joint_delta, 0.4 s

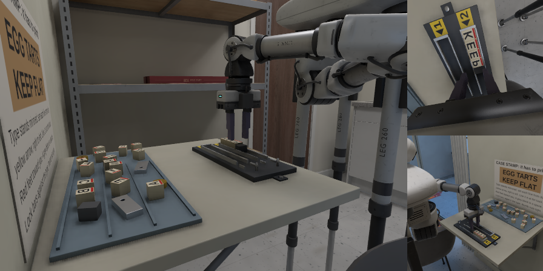R joints -69 100 73 142 71 92 19, 526 -19 64, 0 0 -100, -100 6 0, 35. Torso joints 587. Base. Camera 913 515 194, -45 -87 -20, -88 47 -2

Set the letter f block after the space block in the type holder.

R599476538335559538823500 B500500500
